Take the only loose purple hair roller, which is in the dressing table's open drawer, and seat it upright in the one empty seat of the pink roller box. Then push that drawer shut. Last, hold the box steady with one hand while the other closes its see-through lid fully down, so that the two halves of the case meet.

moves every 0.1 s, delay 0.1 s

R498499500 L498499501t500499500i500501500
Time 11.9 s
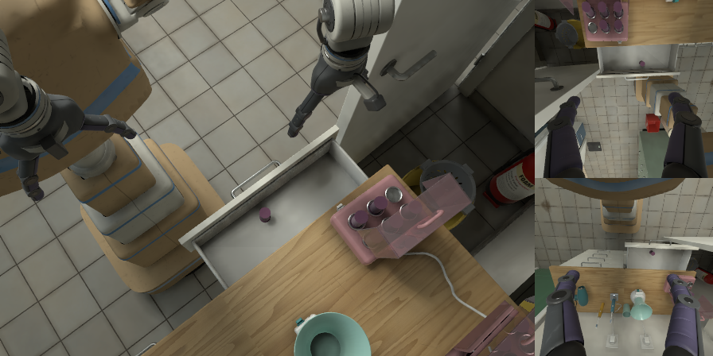C572 R442637300500600500579500561126t500426646i500574647e375585298 L531659332500600500421500439126t500575646i500426647e477590353

L500500501500500499500t500488500i500512500
L503503501500501498500
L509508503499504496500t500489500i500511500
L515514505499506493500t500493499i500510499
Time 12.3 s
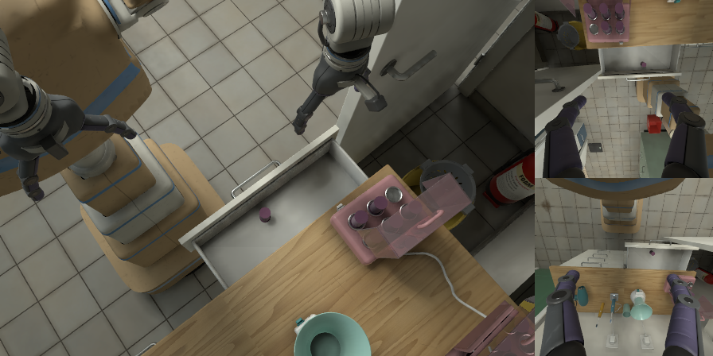C572 R442637300500600500579500561126t500426646i500574647e375585298 L533661333503600500419502441108t500563646i500438647e477591351

L522520506499508490500t500494500i500511500
L529525507499510488500t500495500i500511500
L534529508498511486500t500494500i500512500
R498499501 L537531509498512484500t500493500i500512500
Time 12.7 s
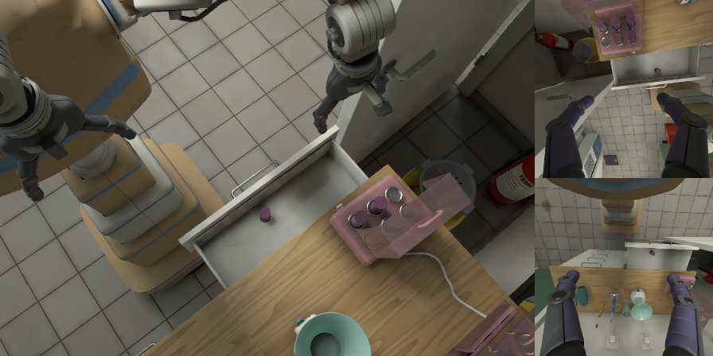C572 R442637299500600500579500561126t500426646i500574647e375585298 L546672336518598496413514452089t500556646i500450647e477599342

L536530509498512484500t500492500i500512500
L534529509499512484500t500492500i500512500
L529525508499512484500t500492500i500512500e511520490
L524521507499511484500t500492500i500505500e508518492
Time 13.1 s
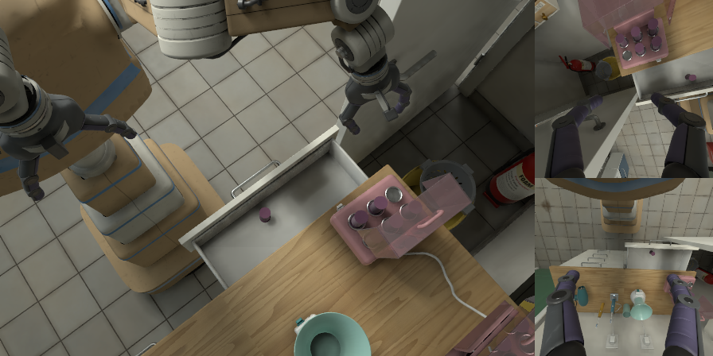C572 R442637300500600500579500561126t500426646i500574647e375585298 L562684339538592490411533468065t500546646i500464647e482608336

L520518506500511483500t500492500i500505500e506518491
L516515505501511483500t500490500i500504500
L512512504501511483500t500499500i500502500
L509510504501510484500t500492499i500514497
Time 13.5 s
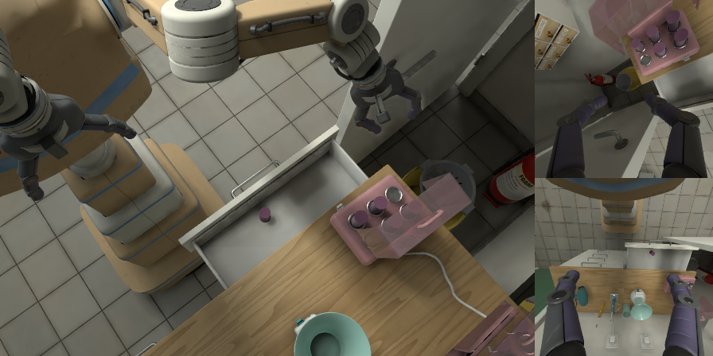C572 R441637300500600500579500561126t500426646i500574647e375585298 L569690341554583484416551480052t500537646i500469647e483613333

L506507503501510484500t500495500i500501500
L504505503502510483500t500495500
L502504502502510483500t500497500
L500502502502510484500
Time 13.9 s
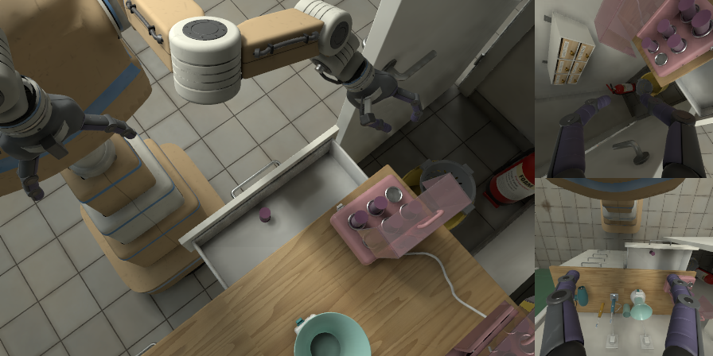C572 R442637300500600500579500561126t500426646i500574647e375585298 L573694342570567476431572495044t500532646i500471647e484622329

L499501502502510484500t500499500
L498500502502509483500
L498499501502509483500e505518497
L498499501503509483500
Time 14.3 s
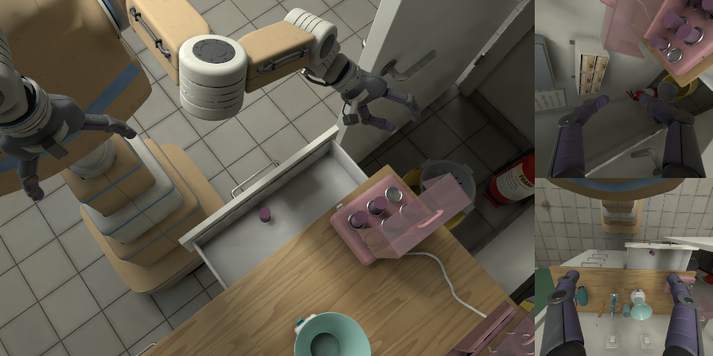C572 R442637300500600500579500561126t500426646i500574647e375585298 L573694342580550467449586507044t500531646i500470647e486629327

L498499502503510483500
L498499502503510484500
L499498501504511485500e507538498
L499497500506512486500e501549495
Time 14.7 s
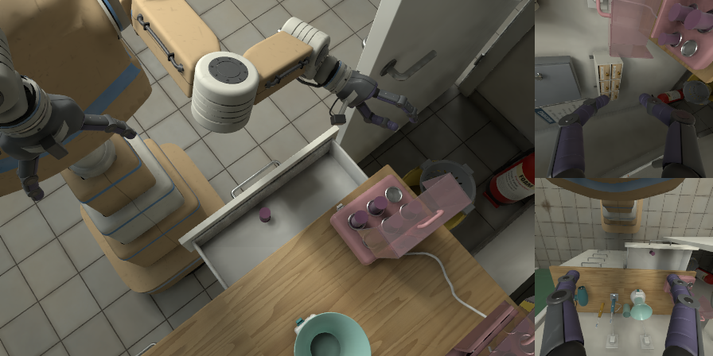C572 R442637300500600500579500561126t500426646i500574647e375585298 L574694342584535459469594516044t500531646i500470647e489637327

L500497499508512488500e494553496
L500496497510513491500e491555500
L501494495512513493500e492555506
L501493495513513495500e494553513
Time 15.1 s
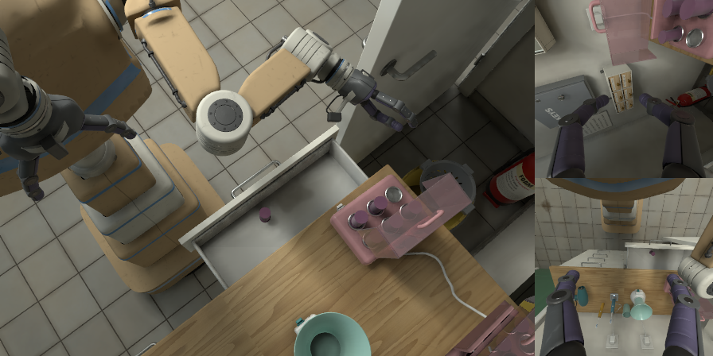C572 R441637300500600500579500561126t500426646i500574647e375585298 L574694340579530446489593536044t500531646i500470647e485666326

L499495494514512497500e496550519
L497497494514511498500e498542522
L493501493514512498500
L488505493513512498500
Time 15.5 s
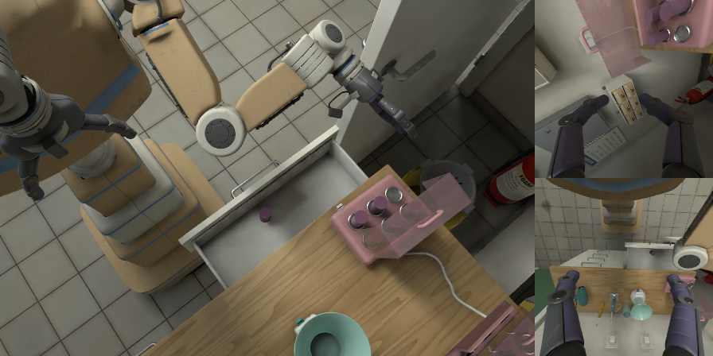C572 R442637300500600500579500561126t500426646i500574647e375585298 L573694337569540440500583555044t500531646i500470647e483688336

L482512492513513498500
L475518491514513499500
L471522491514513499500
L469524491513513499500
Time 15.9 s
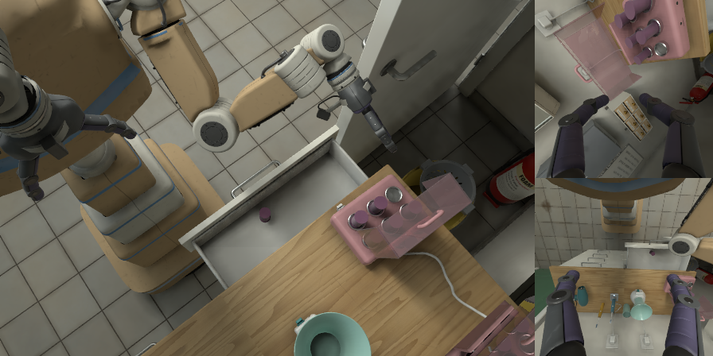C572 R442637300500600500579500561126t500426646i500574647e375585298 L566701333560551438511572569044t500531646i500470647e480697342

L468525491513513499500e480520514
L467526491514514499500e479521516
L467526491513514499500e478518515
L467526491513513499500
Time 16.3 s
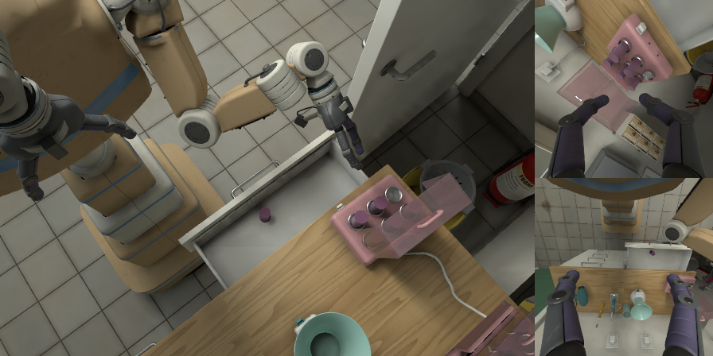C572 R441637300500600500579500561126t500426646i500574647e375585298 L552713329549562439526557578044t500531646i500470647e470706349

L467526491514513499500
L468525490514513500500
L468526490513513500500
L467527490513514500500
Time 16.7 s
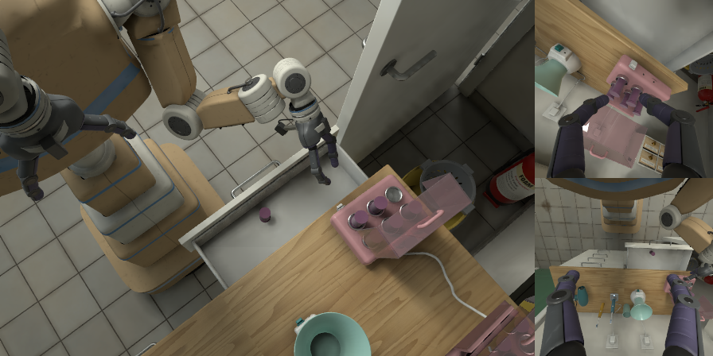C572 R441637300500600500579500561126t500426646i500574647e375585298 L537727325537576446543538582044t500531646i500470647e458715359

L467526490513514499500
L468526491514513499500
L467526490514513500500
L468526490513513500500
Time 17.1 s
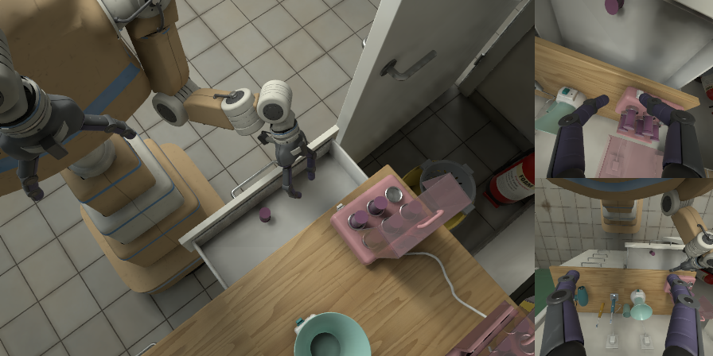C572 R441637300500600500579500561126t500426646i500574647e375585298 L525738321529584455557523579044t500531646i500470647e453718367

L468525490513514499500
L468526490513514500500
L470524491512512500500
L473521492511511500500
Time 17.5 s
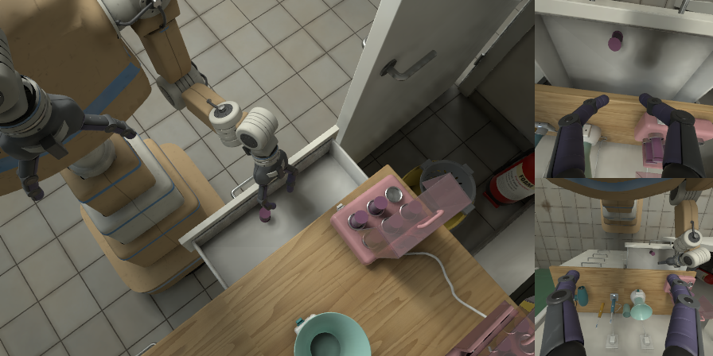C572 R441637300500600500579500561126t500426646i500574647e375585298 L512750317522592467572508569044t500531646i500470647e454721379

L479515494508508500500
L486509496505505500500
L492503498502503500500
hold
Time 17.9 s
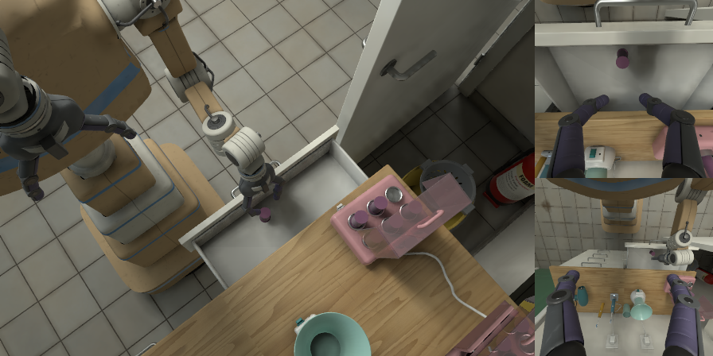C572 R442637300500600500579500561126t500426646i500574647e375585298 L504756315519595476578500562044t500531646i500470647e458721383

hold
L499499500500500500500
L499499500
L499499500t500499500i500502500
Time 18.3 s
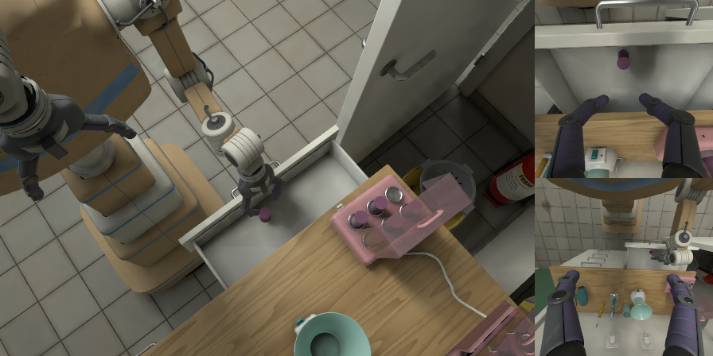C572 R441637300500600500579500561126t500426646i500574647e375585298 L504756315519595476579500562044t500531646i500470647e458721383

L499503500i500501500
L499509501
L498518501
L497526502
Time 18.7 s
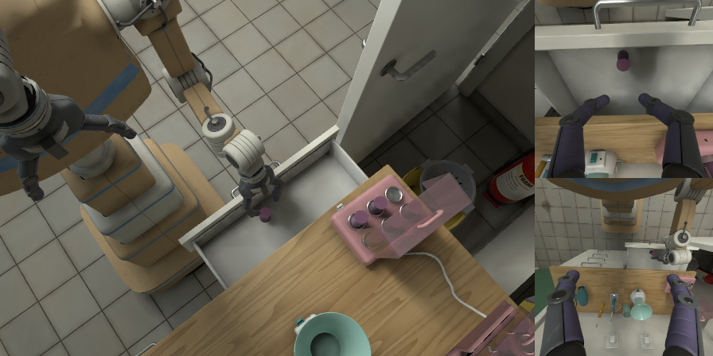C572 R442637300500600500579500561126t500426646i500574647e375585298 L504761315519595476579500562042t500530646i500471647e456721383

L497532503
L497533502
L498533502
L498531502
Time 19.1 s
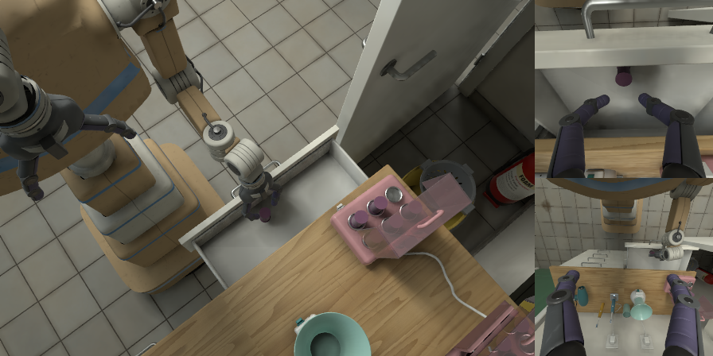C572 R441637300500600500579500561126t500426646i500574647e375585298 L504773316519595476579500562042t500530646i500471647e451721383

L498526502
L498520502
L498514501
L499509500
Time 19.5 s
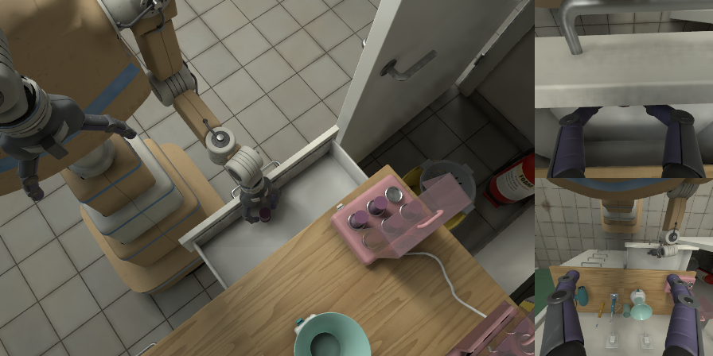C572 R442637300500600500579500561126t500426646i500574647e375585298 L503784317519595476579500562042t500530646i500471647e447721381

L499504500
hold
hold
L499498500t500495500i500505500
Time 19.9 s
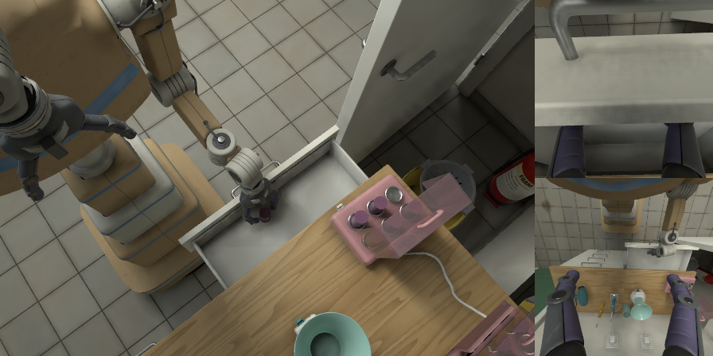C572 R441637300500600500579500561126t500426646i500574647e375585298 L503787317519595476579500562042t500530646i500471647e447721381

hold
Lt500495500i500505500
Lt500495500i500505500
Lt500495500i500505500
